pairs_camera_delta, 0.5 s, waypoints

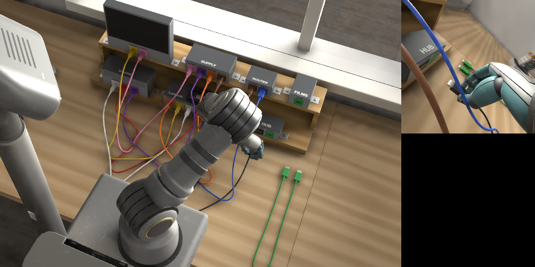R 140 54 1570, 6 50 86, 91 33 -25, 9, tips 13 29 104, 19 52 105, 5 48 105. Base. Camera 2160, 4 -56 -83

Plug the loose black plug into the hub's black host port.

position x=+2 y=-8 z=+8 rotation rx=-0.3 ry=-0.6 rz=-1.0 grip=-9 thumb thumb_x=+2 thumb_y=+21 thumb_z=-9 index index_x=-1 index_y=-11 index_z=-4 middle middle_x=+0 middle_y=-9 middle_z=-5 | base forward=+0 left=+0 turn_left=+0.0
